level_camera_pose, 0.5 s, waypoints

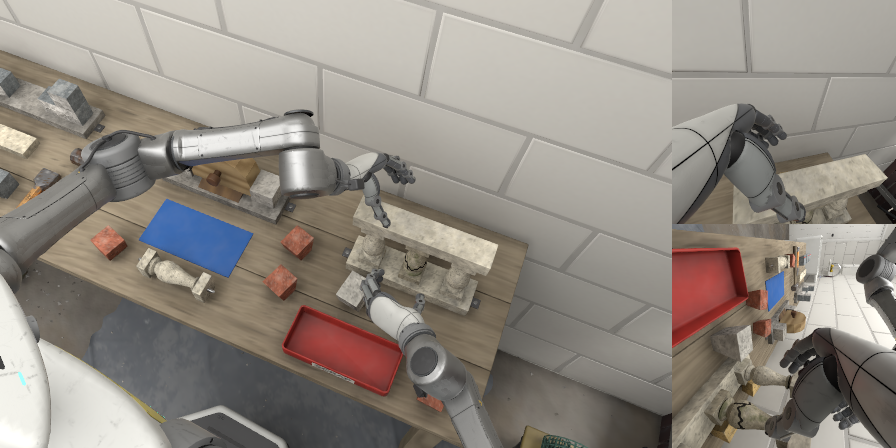R 136 1053 421, 32 58 75, -92 0 39, 72, tips 11 7 134, 25 94 135, 6 95 135, -11 95 131. L 129 931 564, 59 77 -25, -40 0 -92, 89, tips 10 1 134, 25 -104 136, 6 -104 135, -11 -105 131. Base. Camera 1243, 1 88 48, 100 -1 0
R534763355532558575408500539072t500500500i500500500m500500500r500500500 L532733391559577475460500408089t500500500i500500500m500500500r500500500 B500500500

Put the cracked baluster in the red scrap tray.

R535765357532558575408500539071 L540742388559577475460500408079t500496500i500506500m500507500r500507500
